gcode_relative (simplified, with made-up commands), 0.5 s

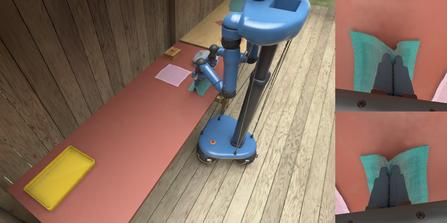R 320 -113 890, 9 1 -100, -100 3 -9, 6. L 326 113 889, 11 -1 -99, 99 -3 11, 6. Base. Camera -254 1407 2055, 39 -57 -73, -84 -54 -3

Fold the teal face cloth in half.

T1 G91 G1 X-20.2 Y7.4 Z38.8 A2.0 B-2.1 C-7.9 S7.5
T2 G91 G1 X10.6 Y5.6 Z38.6 A1.2 B-3.6 C-7.7 S7.2
